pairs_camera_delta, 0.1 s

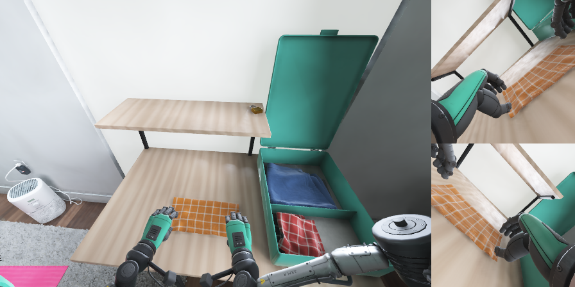R 58 311 600, 4 33 94, -12 -94 33, 35, tips 15 22 124, 21 72 125, 4 72 125, -13 72 122, -27 74 110. L -163 297 616, 9 29 95, -25 93 -26, 33, tips 15 -23 124, 21 -71 125, 4 -71 125, -13 -71 122, -27 -73 109. Base. Head 6 37. Camera 676, 0 -78 -63

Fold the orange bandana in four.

R: position x=+0 y=-12 z=-13 rotation rx=-4.0 ry=-1.2 rz=-1.6 grip=+5 thumb thumb_x=+0 thumb_y=-3 thumb_z=+0 index index_x=+0 index_y=+2 index_z=+0 middle middle_x=+0 middle_y=+2 middle_z=+0 ring ring_x=+0 ring_y=+2 ring_z=+0 little little_x=+0 little_y=+2 little_z=+0 | L: position x=-14 y=-12 z=-11 rotation rx=-2.0 ry=-0.3 rz=+0.4 grip=+2 thumb thumb_x=+0 thumb_y=+1 thumb_z=+0 index index_x=+0 index_y=+0 index_z=+0 middle middle_x=+0 middle_y=-1 middle_z=+0 ring ring_x=+0 ring_y=-1 ring_z=+0 little little_x=+0 little_y=-1 little_z=+0 | base forward=+0 left=+0 turn_left=+0.0 | head pan=+0.1 tilt=+0.1
